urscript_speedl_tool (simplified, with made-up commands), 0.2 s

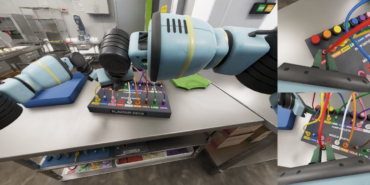R -100 221 336, -24 80 55, 91 -1 41, 14. L -230 318 540, 41 82 41, 70 0 -71, 14. Base. Head 0 37. Camera 1282, 0 60 80, 100 0 0

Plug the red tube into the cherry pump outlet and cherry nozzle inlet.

right: speedl(in_tool([0.000, 0.000, 0.000, 0.00, 0.00, 0.00]), a=5)
right: rq_move(254)
left: speedl(in_tool([-0.018, 0.000, 0.025, 0.00, 0.00, 0.00]), a=5)
left: rq_move(254)
set_base([0.000, 0.000, 0.00])
set_head([0.00, 0.00])
